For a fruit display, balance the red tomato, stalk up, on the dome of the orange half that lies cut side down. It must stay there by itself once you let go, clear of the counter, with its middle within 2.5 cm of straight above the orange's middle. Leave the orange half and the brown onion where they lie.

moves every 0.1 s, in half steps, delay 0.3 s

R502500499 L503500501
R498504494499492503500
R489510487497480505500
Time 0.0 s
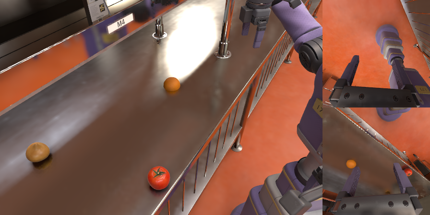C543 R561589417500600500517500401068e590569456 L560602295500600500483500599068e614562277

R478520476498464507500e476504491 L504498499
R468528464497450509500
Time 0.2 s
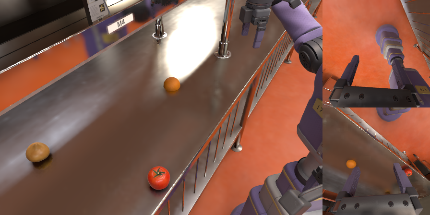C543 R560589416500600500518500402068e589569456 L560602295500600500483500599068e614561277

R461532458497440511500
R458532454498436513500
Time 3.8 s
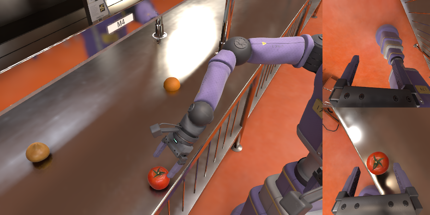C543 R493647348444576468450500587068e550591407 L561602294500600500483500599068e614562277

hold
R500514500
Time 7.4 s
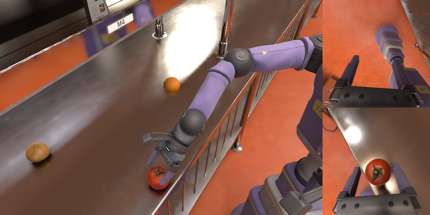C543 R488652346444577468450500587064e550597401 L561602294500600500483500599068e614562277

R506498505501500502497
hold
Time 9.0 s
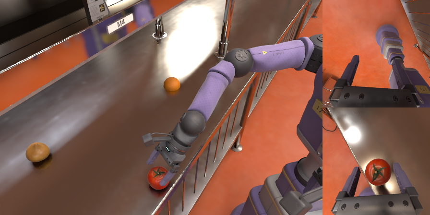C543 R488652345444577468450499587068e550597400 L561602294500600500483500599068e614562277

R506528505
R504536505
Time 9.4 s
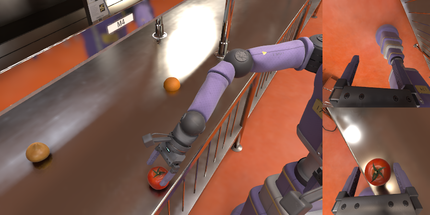C543 R488654346444577468450499587068e550598400 L561602294500600500483500599068e614562277

R506518505
R506510505
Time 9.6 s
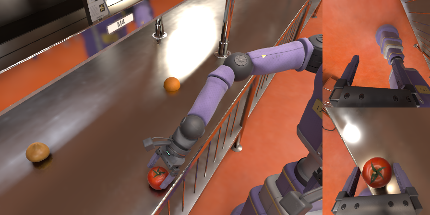C543 R488658346444577468450499587068e551600399 L561602294500600500483500599068e614562277

R505506503
R505502503
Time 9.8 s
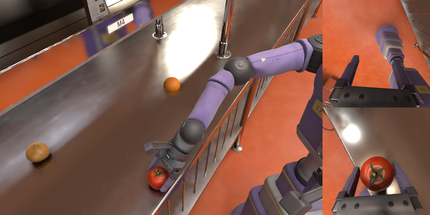C543 R488662346444577468450499587068e551603398 L560602294500600500483500599068e614562277

hold
hold
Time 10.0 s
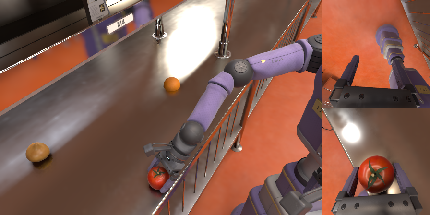C543 R488663346444577468450499587068e551604398 L561602294500600500483500599068e614562277

R506498505498500501497
R506498505498500501496
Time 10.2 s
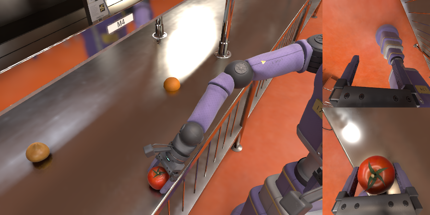C543 R488664346444577468450499587068e551605397 L561602294500600500483500599068e614562277

hold
R508498504500500500497
hold
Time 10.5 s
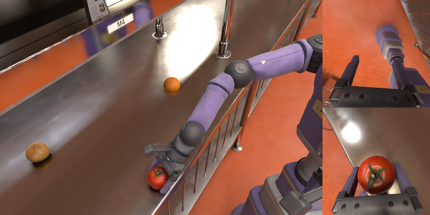C543 R488664346444576468450500587068e551605398 L561602294500600500483500599068e614562277

hold
R505494503
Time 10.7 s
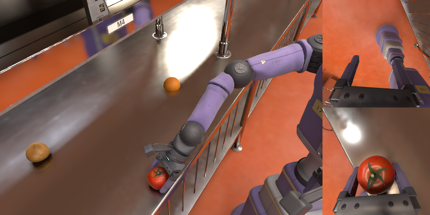C543 R488664346444576468450500587065e551605398 L561602294500600500483500599068e614562277

R505484503
R506470505
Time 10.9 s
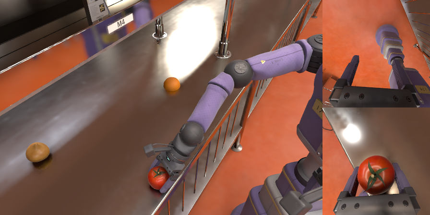C543 R488664346444576468450500587064e551605398 L561602294500600500483500599068e614562277

R508458504
R508452504
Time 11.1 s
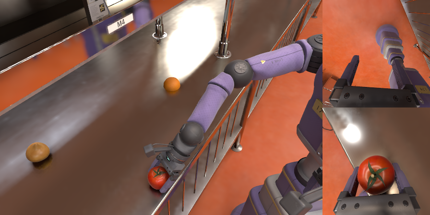C543 R488664346444577468450500587064e551604398 L561602294500600500483500599068e614562277

R505460503
R505474503
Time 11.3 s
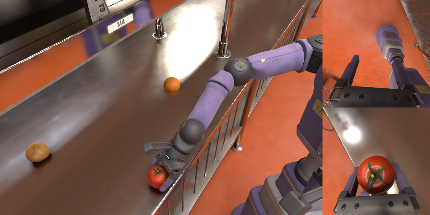C543 R488661346444577468450500587064e551602399 L560602294500600500483500599068e614562277

R505486503
hold
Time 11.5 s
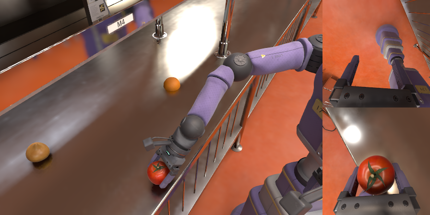C543 R488656346444576468450500587064e550599401 L561602294500600500483500599068e614562277

hold
R508494525499506498500e499488509
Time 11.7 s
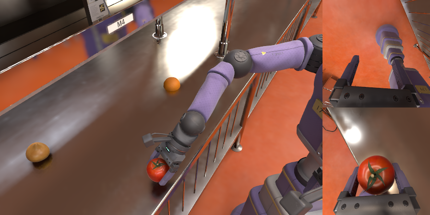C543 R488653346444576468450500587064e550598401 L561602294500600500483500599068e614562277

R509488549501512497500
R511484576501516497500
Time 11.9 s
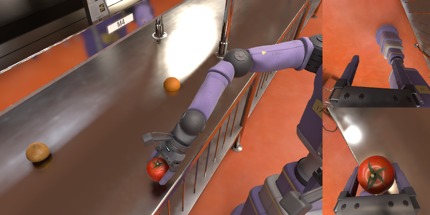C543 R488652346444576468450500587064e550597401 L560602294500600500483500599068e614562277

R513484594501522497500
R515486607501524496500
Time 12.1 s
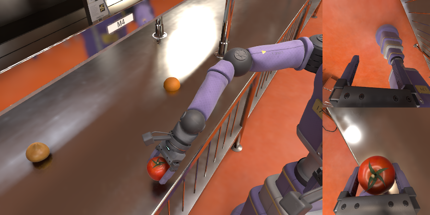C543 R488652347444577469452500588064e550596403 L560602294500600500483500599068e614562277

R515488613501526496500
R515490615501526497500
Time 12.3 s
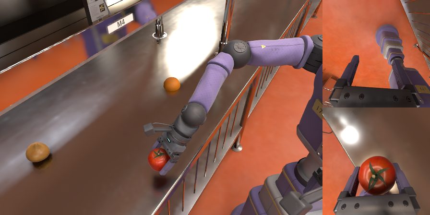C543 R489650355443577473457500590064e550593409 L560602294500600500483500599068e614562277

R515492615501526497500
R513494613501528497500
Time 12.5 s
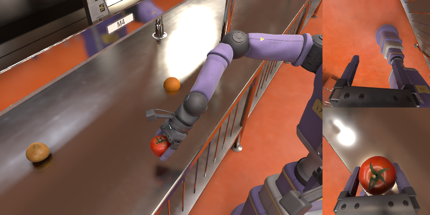C543 R490649367442578478466501594064e551590418 L561602294500600500483500599068e614562277

R513494613502528499500
R515496615502526499500
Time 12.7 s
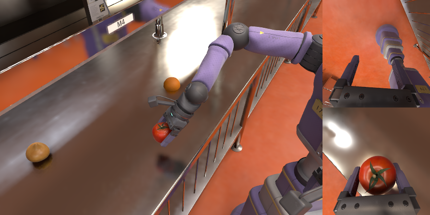C543 R491648379441579484475501597064e554588426 L561602294500600500483500599068e614562277

R515496615502526499500
R513500615503528501500
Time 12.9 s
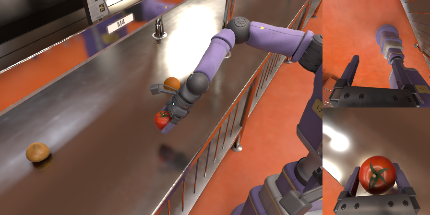C543 R493647391440579490485501599064e557588434 L561602295500600500483500599068e614562277

R513500613503528501500
R514500611501526502500
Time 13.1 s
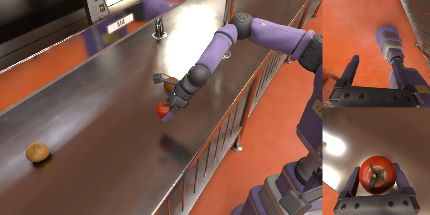C543 R494647404439579497495501600064e562588441 L560602295500600500483500599068e614562277

R514502611501526504500e537520537
R515504607501526504500
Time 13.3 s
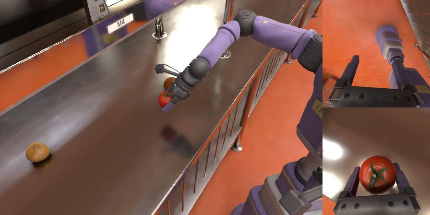C543 R495647417439579503506500600064e567589447 L561602295500600500483500599068e614562277

R514506596501524504500
R511504574503518503500
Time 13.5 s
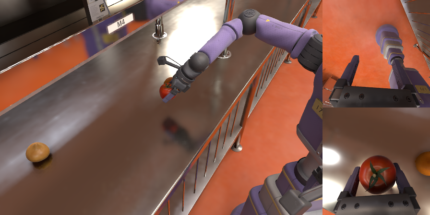C543 R496647429439579509515500599064e571590452 L560602295500600500483500599068e614562277

R507502548503512503500
R505500523
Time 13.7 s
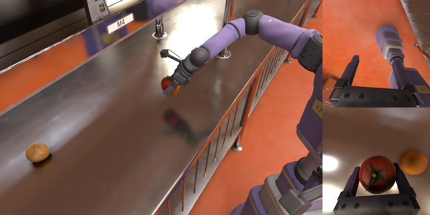C543 R498648441439578515525500597064e576593455 L561602295500600500483500599068e614562277

R504498505
hold
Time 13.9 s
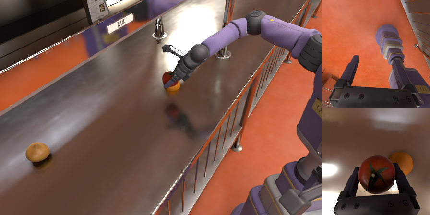C543 R499649450440577520532500595064e578594457 L561602295500600500483500599068e614562277

hold
hold
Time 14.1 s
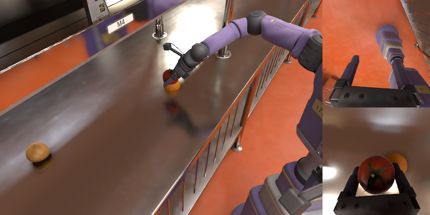C543 R499649453440577522534500594064e579594458 L560602295500600500483500599068e614562277

hold
R501496496
R500496494
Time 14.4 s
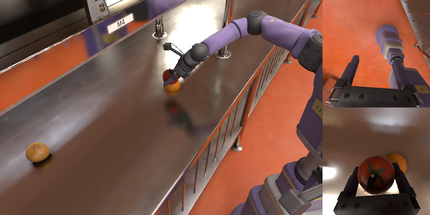C543 R499649453440577522534500594064e579594458 L560602295500600500483500599068e614562277

hold
R503498497
hold
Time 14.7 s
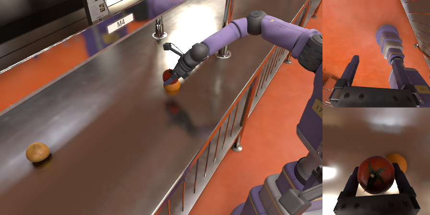C543 R499649453440577522534500594064e579594457 L560602295500600500483500599068e614562277

hold
R506496511
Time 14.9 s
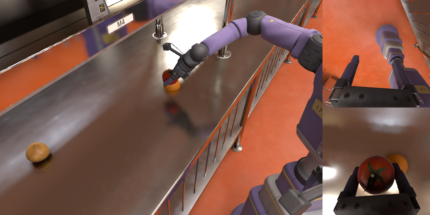C543 R499649453440577522534500594064e579594457 L560602295500600500483500599068e614562277

R507498527
R508500539
R510504545
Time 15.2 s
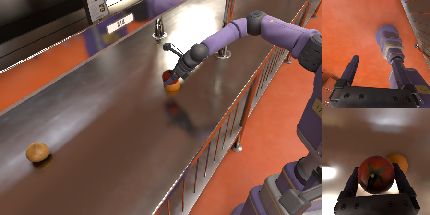C543 R499649453440577522534500594064e579594457 L560602295500600500483500599068e614562277

R509508541
R508512531
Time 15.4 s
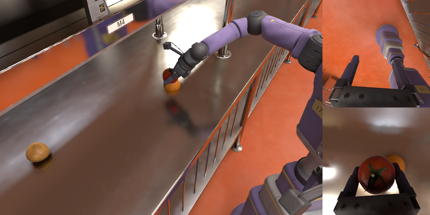C543 R499649456440577522534500594064e580594458 L560602295500600500483500599068e614562277

R505514517
R504512505
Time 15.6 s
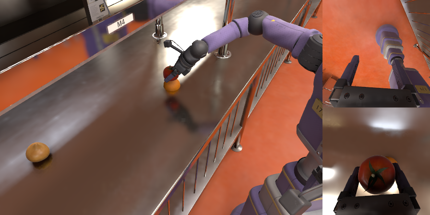C543 R500650461440577522534500594064e581595459 L560602295500600500483500599068e614562277

R504510499
R504506499
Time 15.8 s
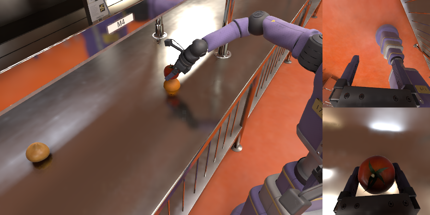C543 R500651465440577522534500594064e582595459 L560602295500600500483500599068e614562277

R504502499
R504500499
